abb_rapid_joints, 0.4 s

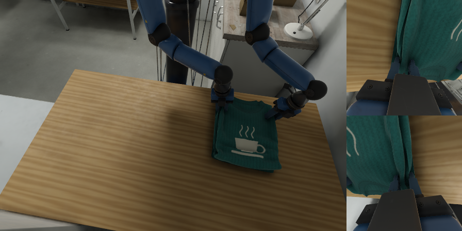R joints -44 11 80 6 -79 62, 401 132 56, 8 23 -97, -31 -92 -24, 27. L joints 25 16 74 10 -99 -42, 476 354 56, -7 -23 -97, -31 -92 24, 27. Torso joints 766. Base. Camera 836 -190 787, -50 10 -86, 13 99 3
T_ROB_R: MoveAbsJ [-44.5,11.2,80.3,6.2,-79.0,62.4], vmax, fine, tool0;
T_ROB_R: g_MoveTo 27.2;
T_ROB_L: MoveAbsJ [24.7,16.1,73.5,10.4,-98.8,-42.3], vmax, fine, tool0;
T_ROB_L: g_MoveTo 26.9;
Set_torso [766.2];
Set_base [0.0,0.0,0.0];

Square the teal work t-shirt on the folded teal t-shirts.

T_ROB_R: MoveAbsJ [-44.8,11.5,79.6,6.1,-78.7,62.7], vmax, fine, tool0;
T_ROB_R: g_MoveTo 17.1;
T_ROB_L: MoveAbsJ [24.3,16.1,73.3,10.1,-98.9,-41.9], vmax, fine, tool0;
T_ROB_L: g_MoveTo 16.9;
Set_base [0.1,0.0,0.0];
